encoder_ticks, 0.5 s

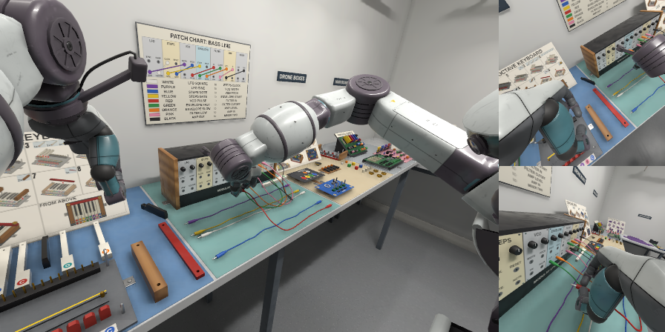R joints 150 11 -115 100 81 -109 166, 760 -6 80, 35 -13 -93, 15 -97 19, 0, tips 24 46 133, 27 69 136, 9 56 78. L joints 147 77 -83 111 101 -87 31, 627 384 237, -23 -13 -96, -96 17 21, 8, tips 24 -38 133, 26 -79 135, 9 -55 93. Torso joints 280. Base. Camera 226 441 450, 70 -62 -36, -64 -76 7
3757,2172,738,3188,2965,810,3942,0,24,46,133,27,69,136,9,56,78,3717,2926,1103,3315,3192,1058,2402,8,24,-38,133,26,-79,135,9,-55,93,280,0,0,2048

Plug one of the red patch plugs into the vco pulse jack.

3708,2115,693,2993,2951,806,3891,0,25,57,128,29,58,130,9,56,78,3717,2926,1103,3315,3193,1058,2402,8,24,-38,133,26,-79,135,9,-55,93,280,0,0,2048
